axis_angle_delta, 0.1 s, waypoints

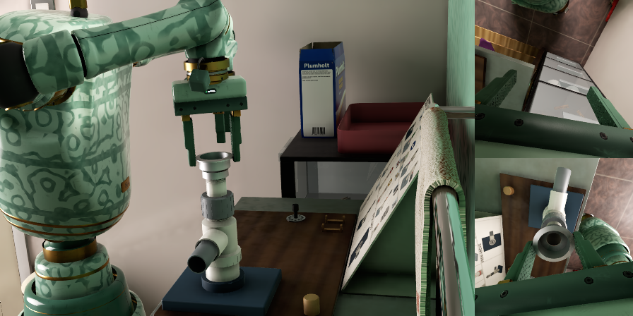R 447 -403 253, 0 0 -100, -96 -27 -1, 59. L 364 192 153, 0 0 -100, 0 100 0, 110. Base. Camera 634 -1375 514, -15 95 -26, 99 14 -6

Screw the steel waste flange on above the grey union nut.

right position: 0.0 0.0 0.0; rotation: 0.00 0.00 -1.00 28.4; gripper: 4.9
left position: 0.0 0.0 0.0; rotation: 0.78 0.62 -0.05 0.1
base: 0.0 0.0 0.0
